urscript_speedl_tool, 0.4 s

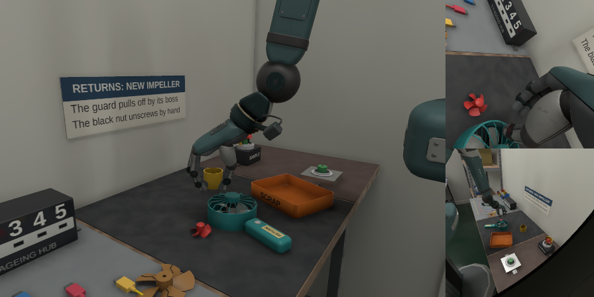R -17 224 563, 0 99 15, -99 -1 10, 21, tips 15 29 124, 21 65 125, 4 65 125. Camera 1111, 0 25 97, 100 -1 0

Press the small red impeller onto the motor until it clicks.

speedl(in_tool([0.075, 0.029, 0.019, -0.11, -0.29, -0.55]), a=5)
rq_move(197)
set_thumb([0.000, 0.000, 0.000])
set_index([0.000, 0.000, 0.000])
set_middle([0.000, 0.000, 0.000])
